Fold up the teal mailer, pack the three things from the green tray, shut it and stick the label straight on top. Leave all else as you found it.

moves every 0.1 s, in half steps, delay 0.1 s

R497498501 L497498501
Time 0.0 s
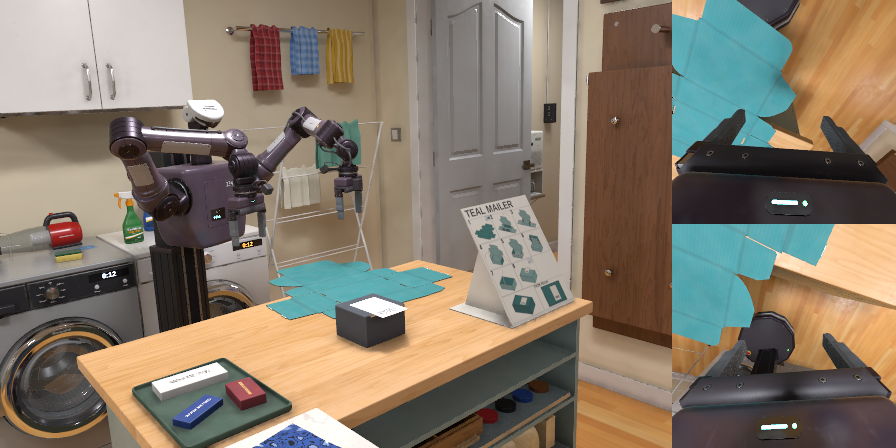C512 R433593654500600500448500415110e360514635 L509590717500600500552500585110e471512784

R499496502 L497496501
R499488502e506490500 L499488502e502492494
R497478501e504478499 L499478502e502480494
R497468501e504466499 L497468501e502468494
R497458501e506460500 L497460503e502462494
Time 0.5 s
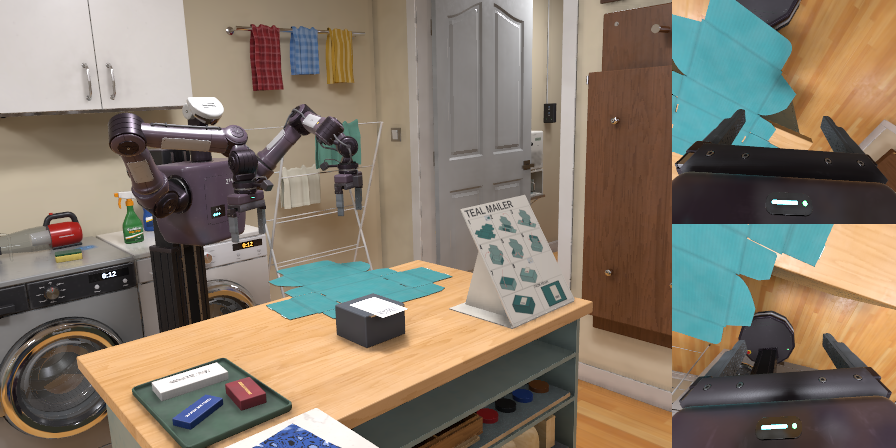C512 R433589654500600500448500415110e360511635 L509586717500600500552500585110e471510784

R499450502e506456502 L497450501e500458494
R499446502e503454503 L499446502e498456493
R497448501e503454503 L499448502e498456493
R497456503e506458502 L497456501e500460494
R497462503e506462500 L497462501e502464494
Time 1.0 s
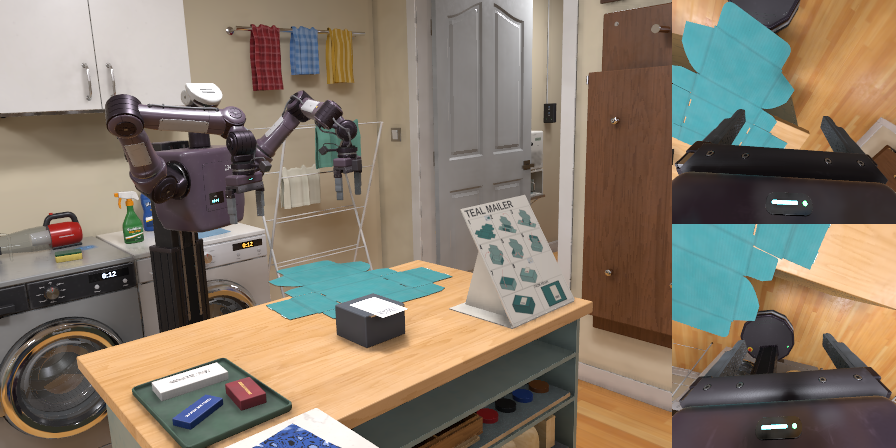C512 R433576654500600500448500415110e360499635 L509573717500600500552500585110e471498783

R499462502e506462500 L497462501e502464494
R499462502e506460500 L499460502e502462494
R497460501e506458500 L499458504e502460494
R497456501e504458499 L497456503e502460494
R497454501e504458499 L497456503e502460494
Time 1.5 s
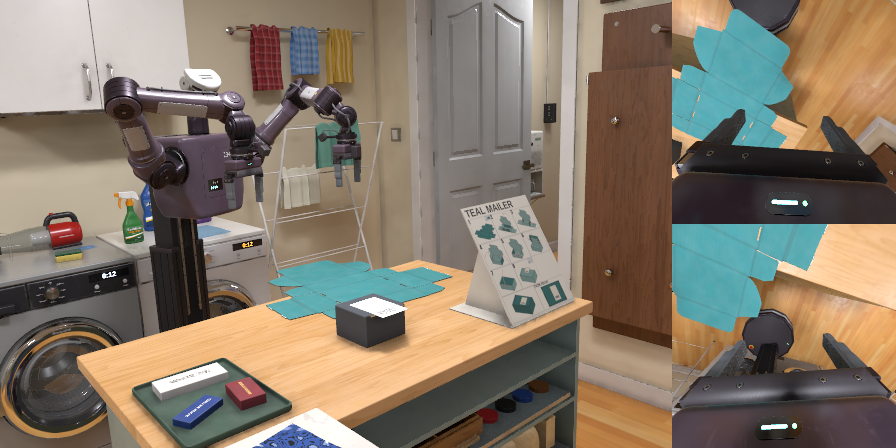C512 R433565654500600500448500415110e360488635 L509562717500600500552500585110e471487783

R497456503e506458500 L497458501e502460494
R499458502e506458500 L499458502e502460494
R499460502e506458500 L499460502e502460494
R499458502e506458502 L497458501e500460494
R497460501e506460502 L497460501e502462494
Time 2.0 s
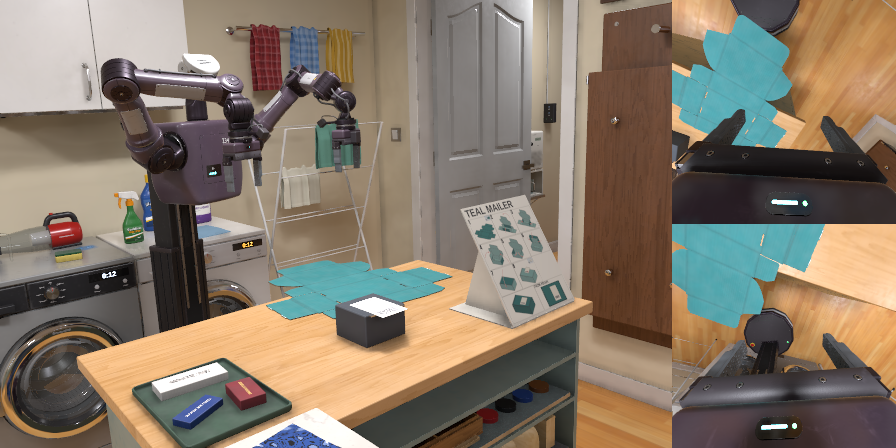C512 R433553654500600500448500415110e360477635 L509551717500600500552500585110e471475784

R497458503e504460499 L497458503e502462494
R497458503e504458499 L497456503e502460494
R497458501e506458500 L497458501e502460494
R499464502e507460498 L499466502e504462495
R499474502e508466496 L499474502e506470496
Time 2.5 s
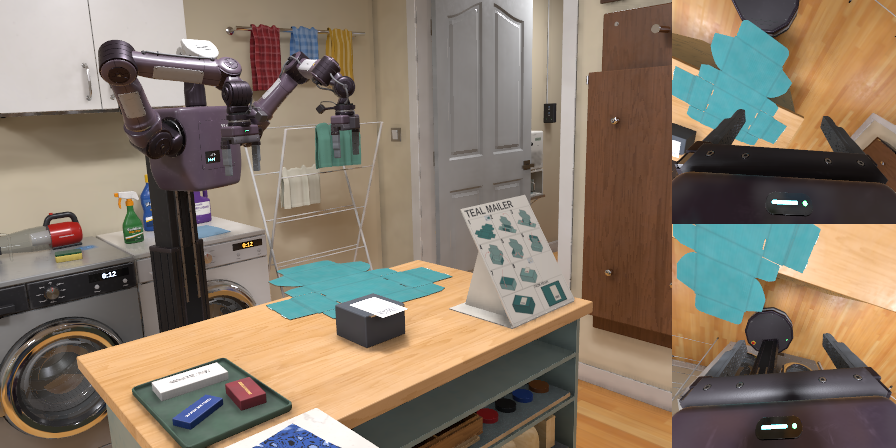C512 R433542654500600500448500415110e360465635 L509539717500600500552500585110e471464784

R497486501e507480498 L499484502e504484495
hold
R499496502
hold
hold
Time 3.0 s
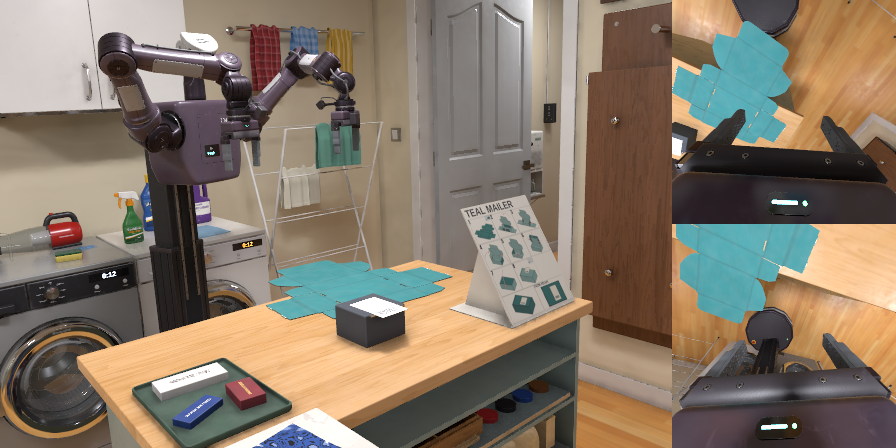C512 R433540654500600500448500415110e360461635 L509537717500600500552500585110e472459784

hold
B501501499
B505504495
B512508489
B519514482
B525519475
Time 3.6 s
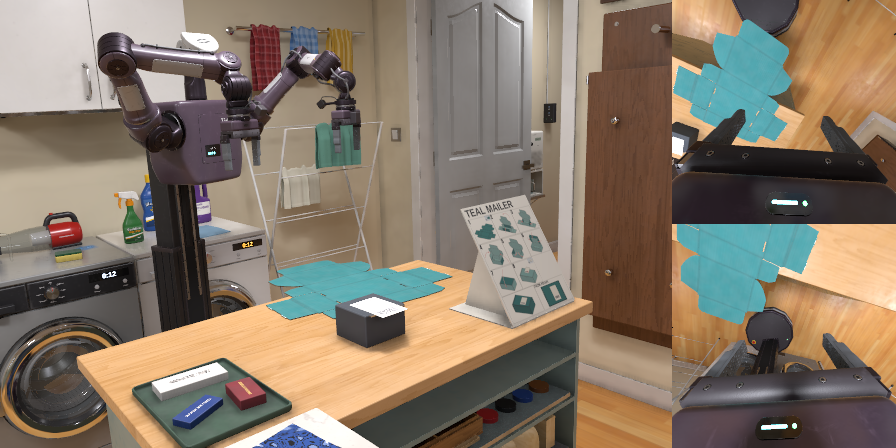C512 R434539653500600500446500416110e362461635 L510536715500600500554500584110e475459782

B531522470
B537525465
L497498503 B541529461
B544531457
R497498503 B547532455
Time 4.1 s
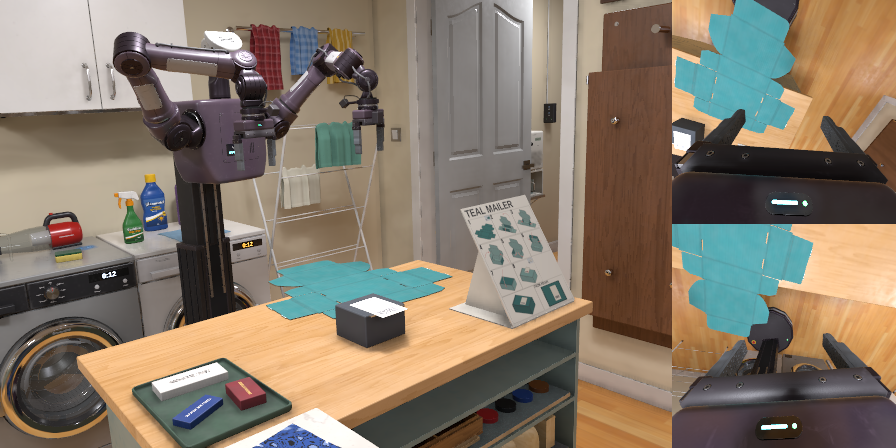C512 R445540647500600500437500423110e371461638 L528537700500600500563500577110e501460770

B548533454
B549534453
B548534454
B546532456
B543530458
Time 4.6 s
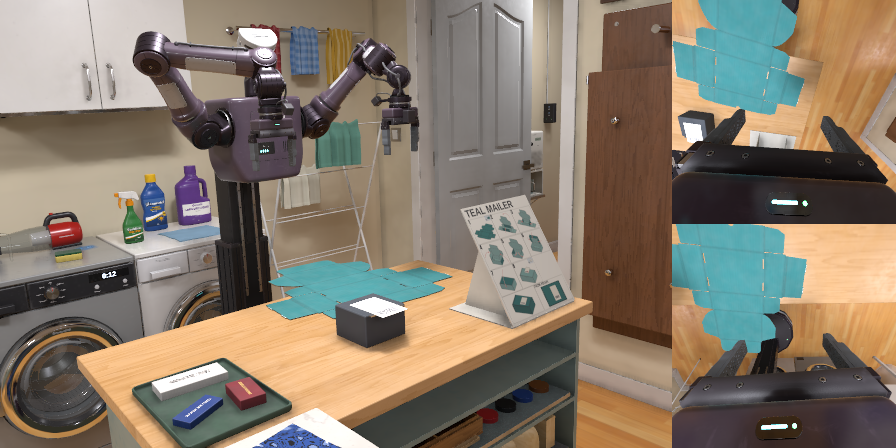C512 R459540636500600500424500435110e383461641 L550537674500600500576500565110e535459748

B540528461
B535525466
B530521471
B524517477
B517512483
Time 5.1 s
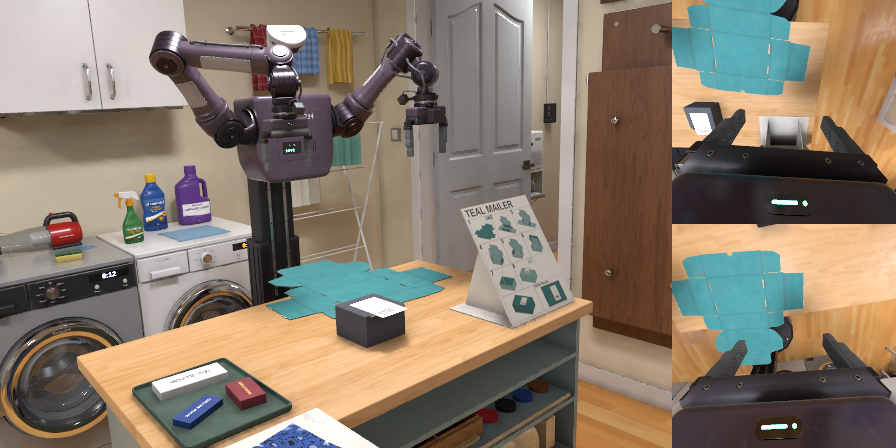C512 R468540626500600500416500446110e393461641 L564537650500600500584500554110e559459727

B510507490
hold
hold
hold
hold
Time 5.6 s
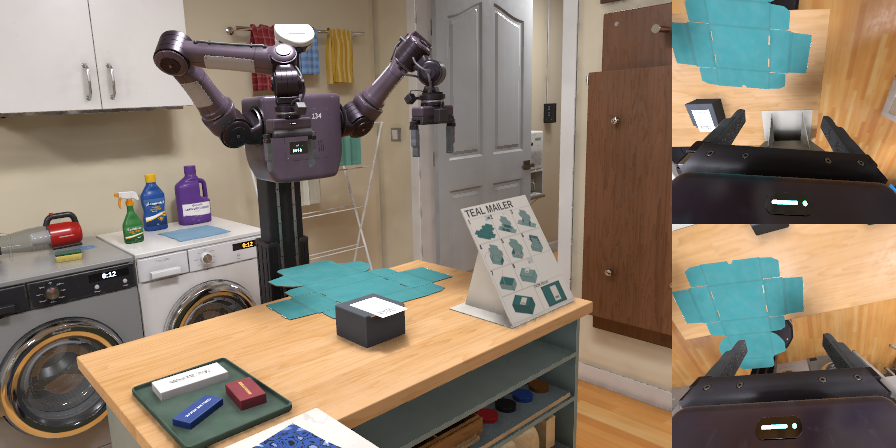C512 R469540624500600500414500449110e396461641 L566537644500600500586500551110e564459721

hold
hold
hold
hold
hold
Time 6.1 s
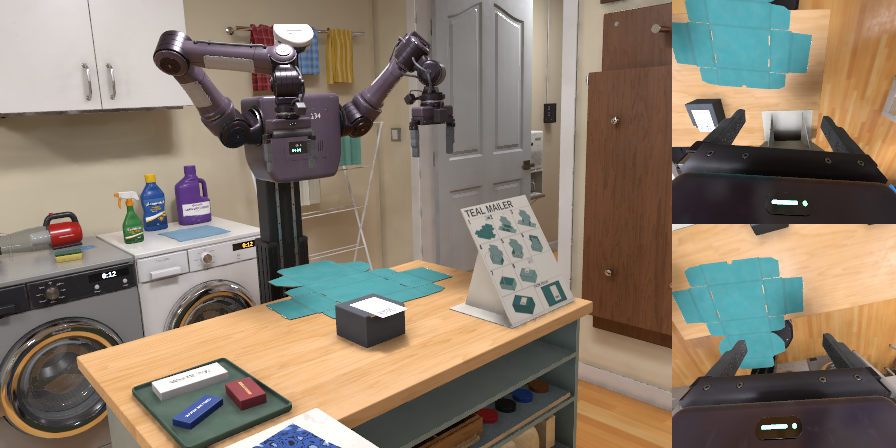C512 R470540623500600500414500449110e396461641 L566537644500600500586500551110e564459720

R492528510499474496460 L475546517494524504494
R487558512497446490460 L452598528490550511500
R484568516498436489460 L444616533486558514500e570566529
R486566516498438489460e462554476 L442612533485558514500e569580522
R486566516498438489460e463568472 L442610533481556510500e557578520
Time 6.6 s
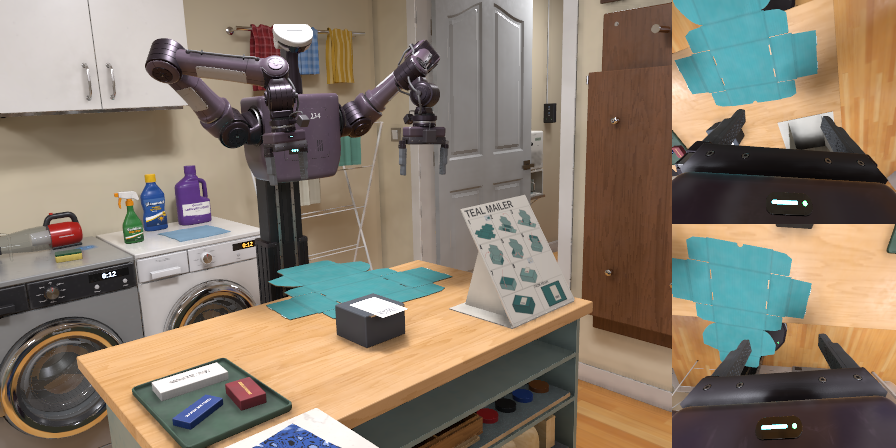C512 R467550625506600500435504424090e390466639 L558554648493600495597508523106e574468726

R484566516498438489460e466566477 L443610531478556507500e543568517
R484566516498438487460e466564482 L443610531476556507500e535574514
R484566516498438489500e469566485 L442610533477554505500e533578509
R484566516498436489500e472568488 L444612533475554504500e529584508
R484566516498436489500e475566493 L444610531475556506500e525590507
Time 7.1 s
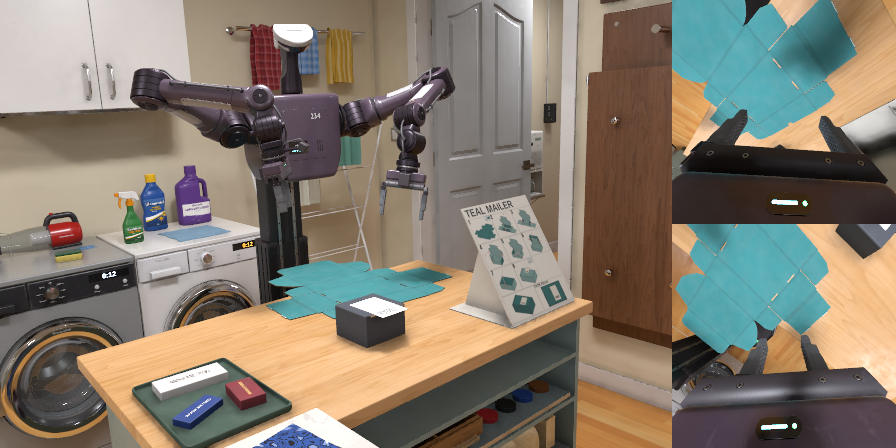C512 R463569629516599505489506401040e380485633 L542585657480597483594514468104e587489730

R484568516496438488500e475566498 L444612531475556506500e521594507
R486566516492438487500e476560502 L444612533475554506500e511592504
R484566516491438484500e478554509 L446612534475554504500e506592500
R484566516489438483500e476546515 L449604531477552505500e497580497
R484566516487440483500e473540516 L467564520486532504500
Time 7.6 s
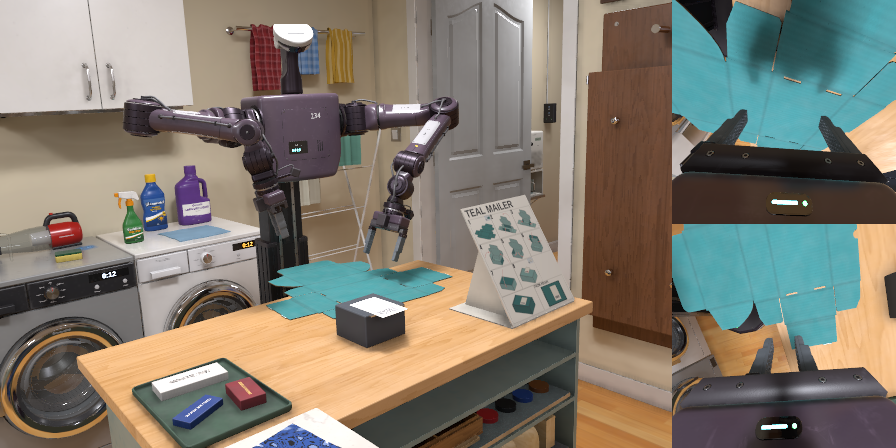C512 R459588633523597512547499412030e372502634 L527616665464590476564504423104e591513732

R484566516485440482500e477536517
R484566516484440480500e478534520
R485566514484440480500e481526517
R485564514484442480500e487524512 Le500502500
R486564514484442480500
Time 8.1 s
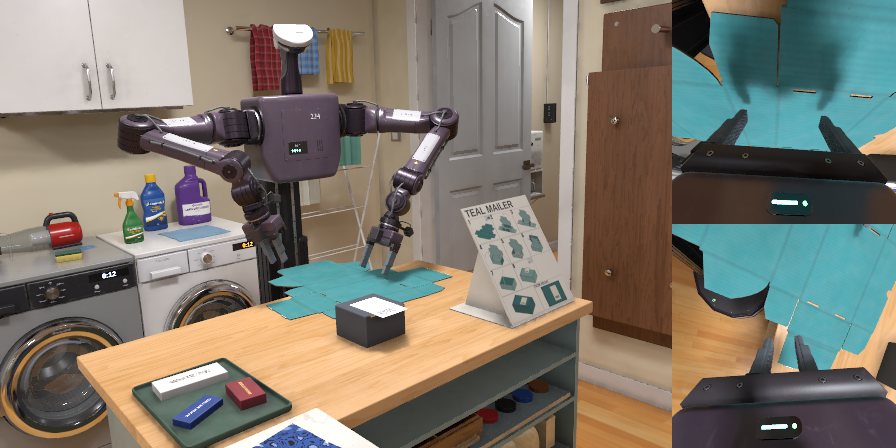C512 R455606636532593515585478453030e365512639 L522624667460588476552500415104e590519731

R486566516486440480500
R484566516486440480500
R484566516484440480500e512520489 Le499498497
R486560514483444481500e515524488
R490536511491466488500
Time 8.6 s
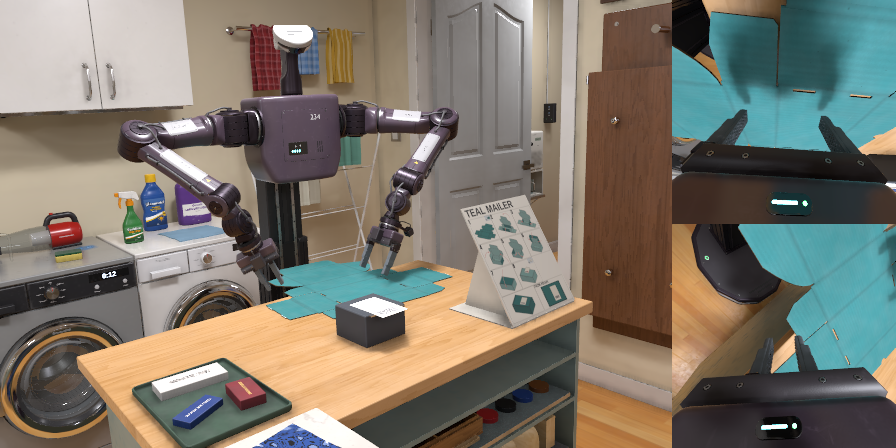C512 R451625640539589522590458509030e366517639 L523624667460588476552500415104e590519731

hold
R499498502498500499500
hold
hold
hold
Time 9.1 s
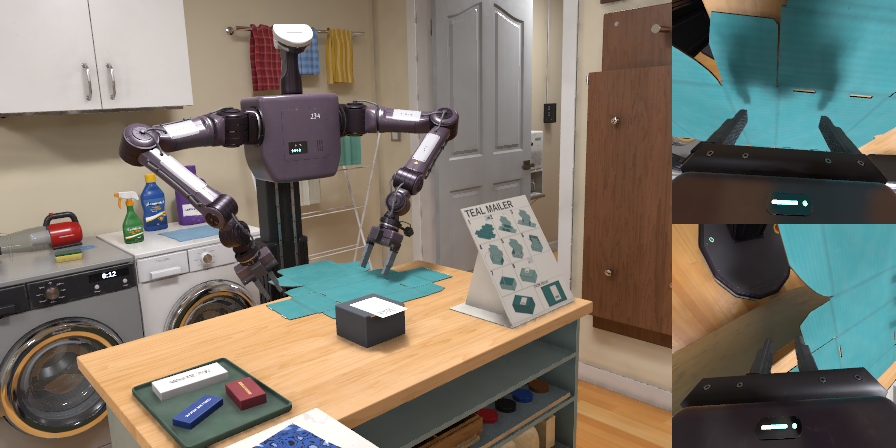C512 R450630641540588525586454524030e367519638 L523624667460588476552500415104e590519731

hold
R501498503
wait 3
R510520508496488499500 L501516503498502499500
R521540512493476495500 L504534501
R527550514491470495500 L504536499
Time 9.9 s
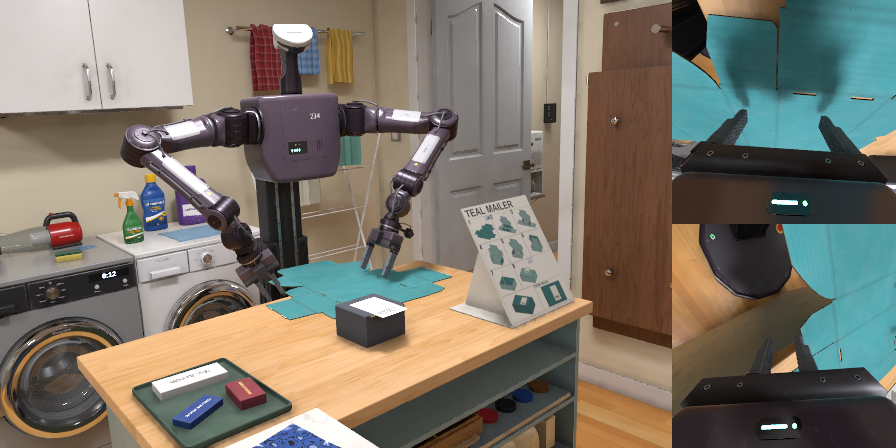C512 R451633642540588525584454530030e369519636 L523627667460588476552500414104e590520731

R526542511491472495500 L503526499
R516504510493484495500 L499512502e498512499
R510466508 Le498512499
R515444512
R524440515
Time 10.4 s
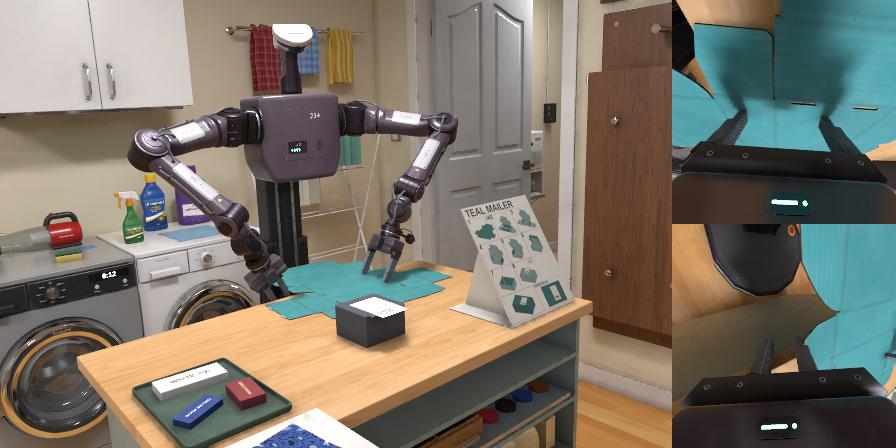C512 R456635644538588527576453545029e375522631 L523630667459588476551500414104e590523730

R534450518
R542464519
R546478520
R547490517499500504500
R553504519488500521500
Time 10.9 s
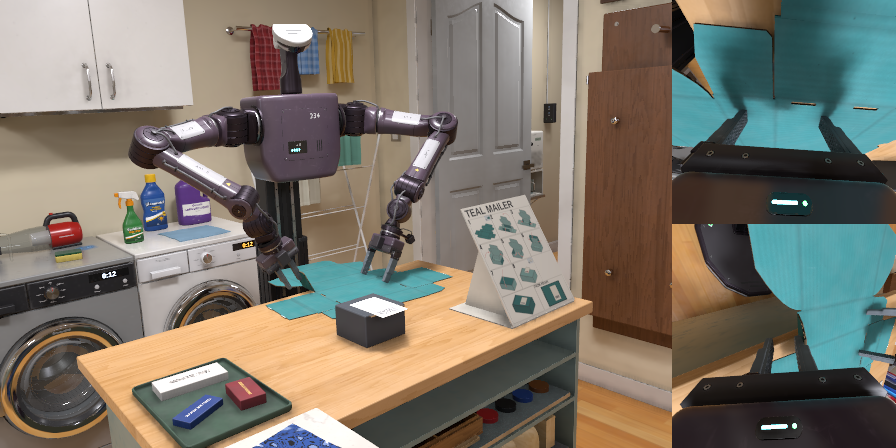C512 R465625648538588527576453545029e376520630 L523630667459588475551500414104e590523730

R566516523479500537500 L499512502
R561520526473498546500
R550516522471498547500
R538512518473500539500
R520506509484500522500
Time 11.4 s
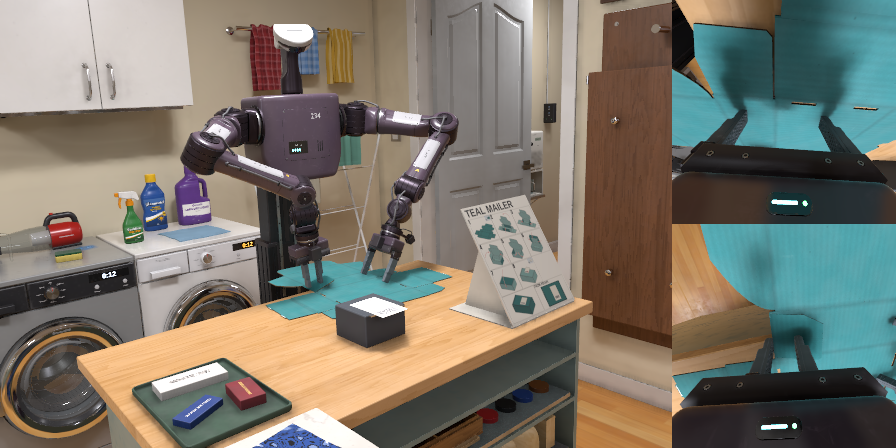C512 R480628654505600508585492552030e413525617 L523630667459588475551500414104e590523730

R504500501493500508500
hold
R506496506
R534486529
R548480555 L503502497503498499500
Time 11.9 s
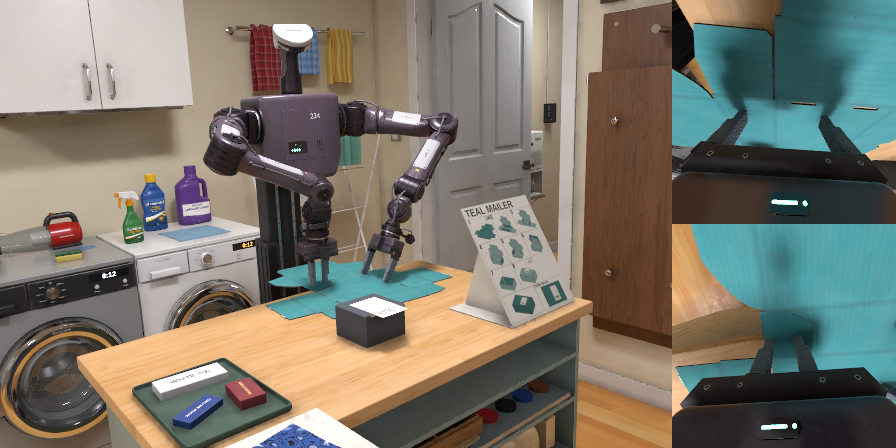C512 R482628656498600503585500552030e428527617 L523630667459588475551500414104e590523730

R523488574498500499500 L511470476506498500500e498490487
R492498582497500497500 L519444447514500503500e494480468
R476502585497500497500 L523454417521502505500e479480427
R476504574497500497500 L528480397527502507500e459488392
R484506541 L529492394527502507500e444498381
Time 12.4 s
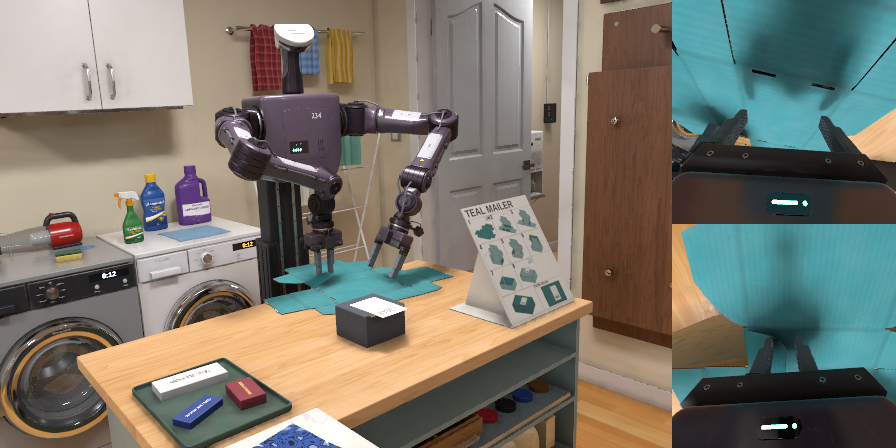C512 R485626677499600501585500552030e442531621 L528622653456589487551512415104e588520722

R494508511 L529492400525500507500e432498385
R499508502 L525492416521500505500e427504400
R499508502 L521494433516500503500e427508417
R497506503 L519496445514500503500
R497506503 L515498450512500502500
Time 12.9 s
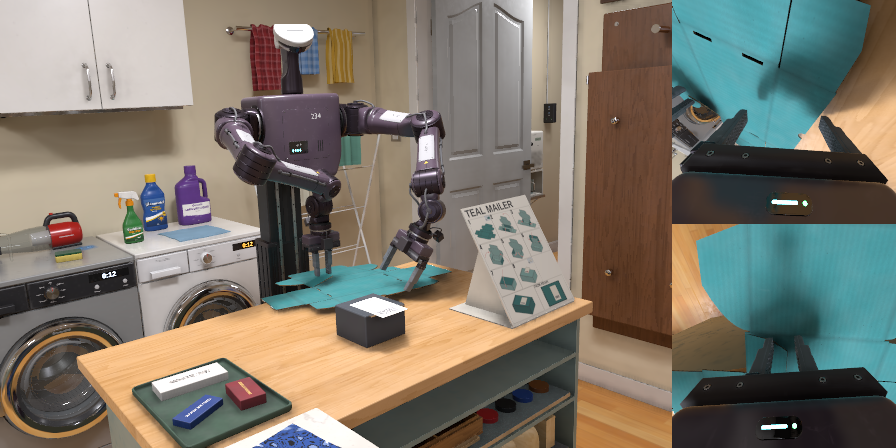C512 R484629679500600500585500552030e445534623 L535621629451587506549533419104e570520695

R499508502 L507512468508500503500
R500510500 L501526492502500501500
R499510502 L501522504
R499510502
R499510502
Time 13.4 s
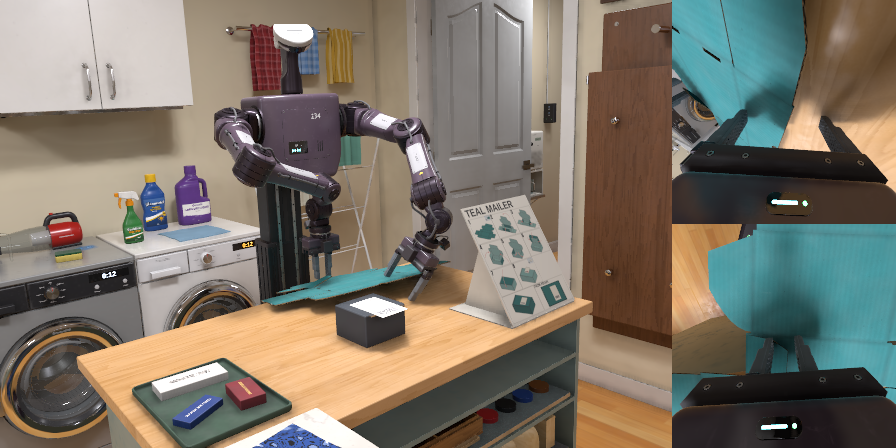C512 R484631680500600501585500552030e445536623 L537624624450586510548538421104e556525685

R499510502
hold
R497502501
hold
hold
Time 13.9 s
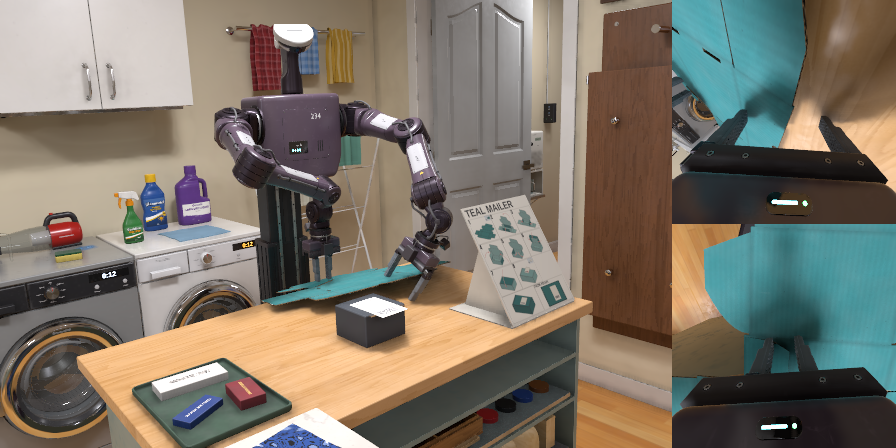C512 R484633679500600500585500552030e444537624 L537624624450586510548537421104e556525685

hold
hold
hold
R499500504 L496498505
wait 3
R499496504 L499504502489504494500
R499490504 L498508499479508488500
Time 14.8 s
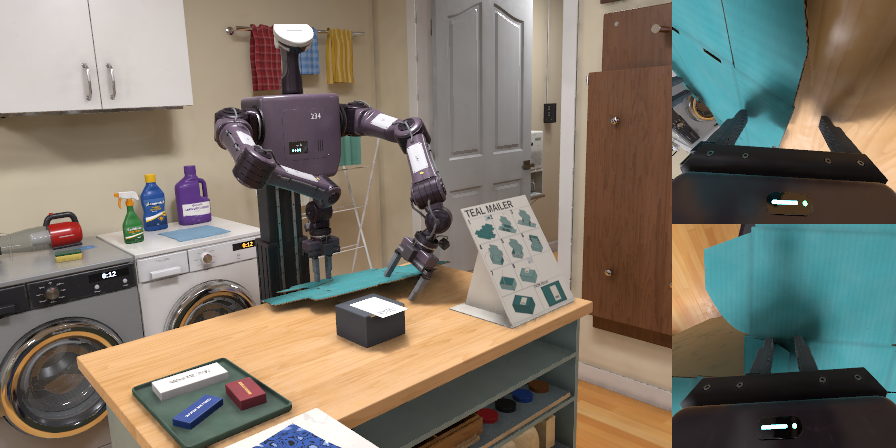C512 R484633680500600500585500552030e444537624 L537624624450586510548537421104e557525685

R499488504 L499508497473510486500
R499488502 L499508497471510486500
R499488502 L497510497471510486500
R500490500 L495510496473510486500
R500490500e503488497 L494510498475508487500
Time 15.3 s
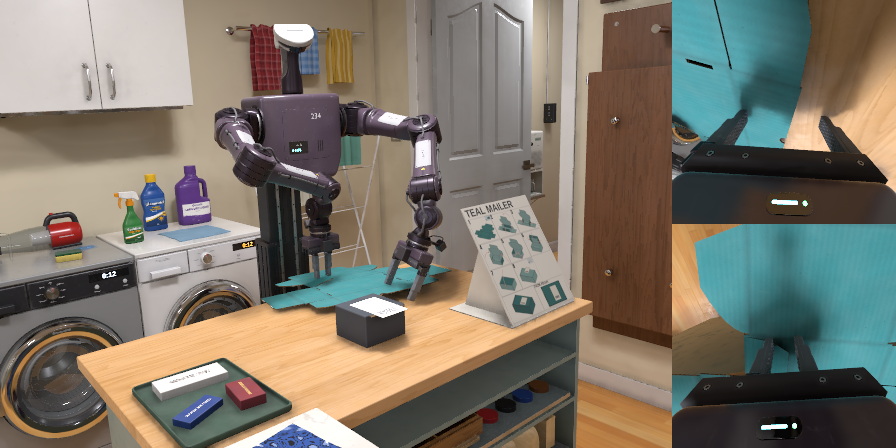C512 R484630680500600500585500552030e445535623 L537627623461592493543511411104e568523693

R500492500 L496508501478506490500
L497510503
R501498498 L499514504497502497500
R519498481500506500500
R541498461500510500500
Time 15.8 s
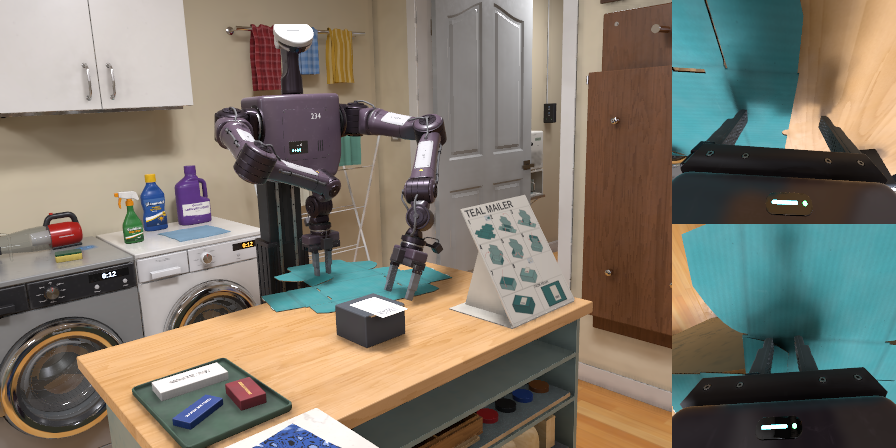C512 R484628680500600500585500552030e445534623 L536629622467592481539495408104e572523698

R553496453500512500500
R555496453500512500500 L499514504
R554496455500512500500
R552494461501518498500
R552488484505546491500
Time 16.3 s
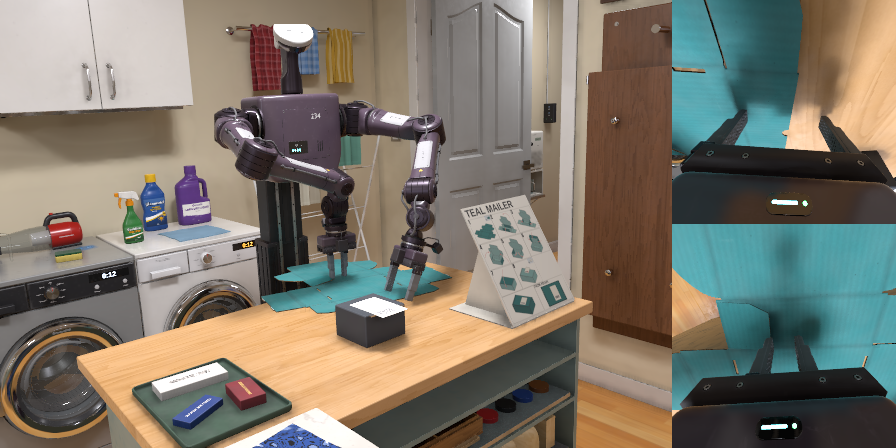C512 R498628668500600501591500543030e447531623 L536629622467593482539496408104e572524697

R546484508509570486500
R526488511506550489500
R509494505502518494500
hold
hold
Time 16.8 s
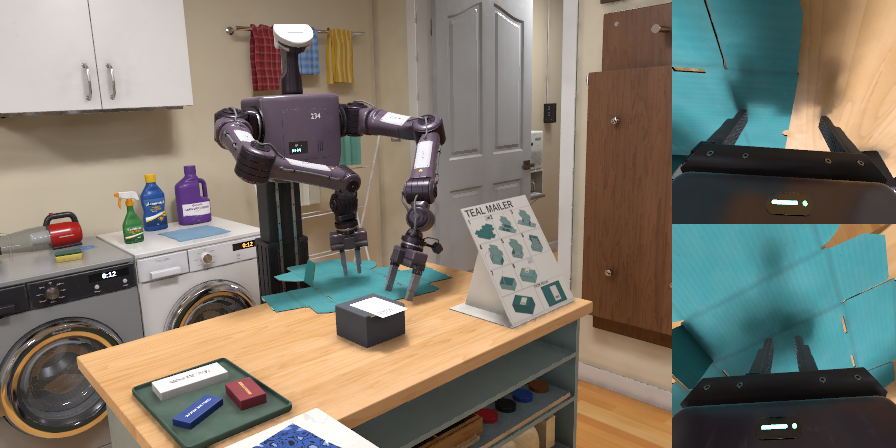C512 R507625667508600504600492505030e445534623 L536629622467593482539496408104e572524697

R497500501
hold
hold
R492500516502520501500 L499506504
R484502541509552499500e492522506 L499494504498500499500
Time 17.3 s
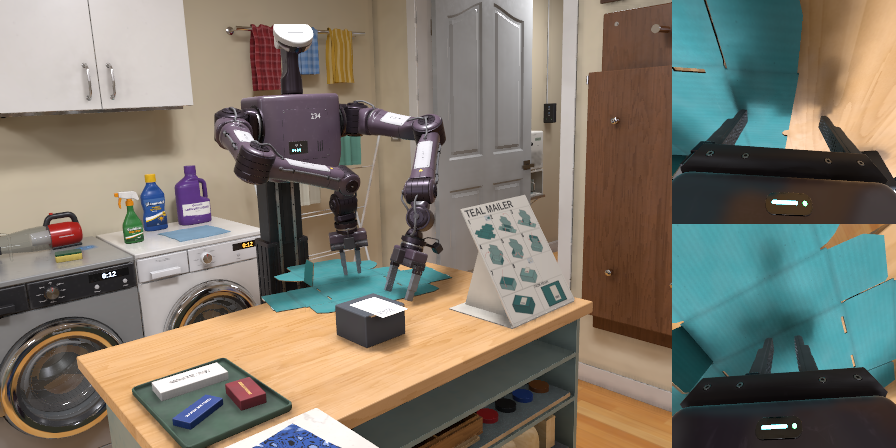C512 R507625667508600504600492503030e445534623 L536629622467593482539496408104e572524697

R478504558511572498500e485532507 L495486509506500502500
R476504563513580498500 L486484514516500508500
R475504565513580498500 L481488519524500511500
R474504561513578498500 L480490521528500512500
R475504559513578498500 L483490519528500512500
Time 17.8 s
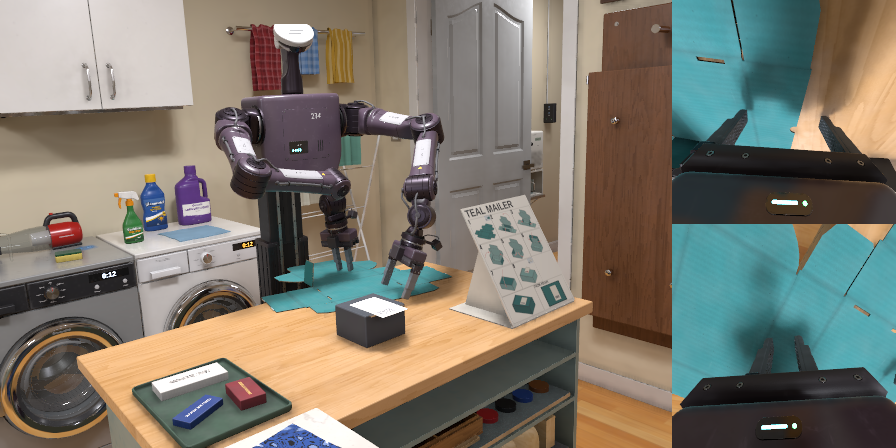C512 R501626683514599508578494438030e441543626 L533627625461592495539511408104e570522695

R476506562513580498500 L483490517526500509500
R483510547511558500500 L486492514519500507500
R492518523504526499500 L493496508509500503500
R499520504
R498514499
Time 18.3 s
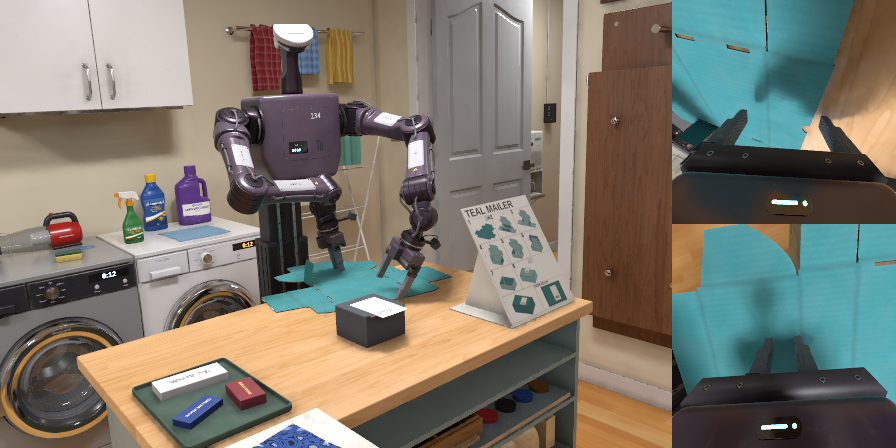C512 R497630694519598508539500408030e438554631 L530625628455589510537529412104e562523688

R500510500e499496496
R499508502
R499506502
hold
hold
